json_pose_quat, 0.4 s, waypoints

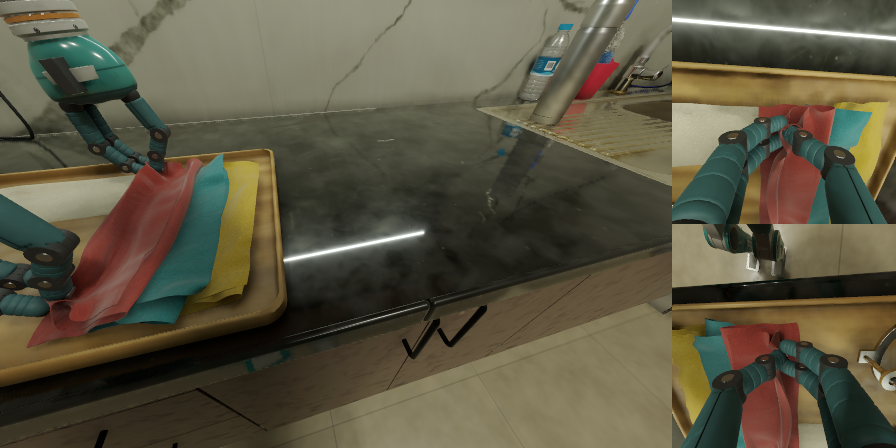R 294 242 889, 2 -6 -100, -25 97 -6, 0, tips 0 -6 145, 12 4 148, -12 1 146. L 505 282 894, 2 -9 -100, 25 -96 9, 0, tips 0 7 146, 12 -5 148, -12 -6 148. Base. Head 0 42. Camera 192 0 1052, 74 0 -67, 0 -100 0
{"right": {"position": [0.294, 0.242, 0.889], "rotation": [0.008, -0.126, 0.992, -0.031], "gripper": 0.000, "thumb": [0.000, -0.006, 0.145], "index": [0.012, 0.004, 0.148], "middle": [-0.012, 0.001, 0.146]}, "left": {"position": [0.505, 0.282, 0.894], "rotation": [0.047, 0.991, 0.124, 0.005], "gripper": 0.000, "thumb": [0.000, 0.007, 0.146], "index": [0.012, -0.005, 0.148], "middle": [-0.012, -0.006, 0.148]}, "base": [0.000, 0.000, 0.000], "head": [-0.001, 0.734]}

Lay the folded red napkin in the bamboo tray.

{"right": {"position": [0.292, 0.248, 0.888], "rotation": [0.005, -0.124, 0.992, -0.020], "gripper": 0.024, "thumb": [0.000, -0.020, 0.145], "index": [0.012, 0.019, 0.146], "middle": [-0.012, 0.020, 0.146]}, "left": {"position": [0.503, 0.293, 0.893], "rotation": [0.041, 0.992, 0.121, 0.006], "gripper": 0.028, "thumb": [0.000, 0.022, 0.145], "index": [0.012, -0.022, 0.146], "middle": [-0.012, -0.021, 0.146]}}
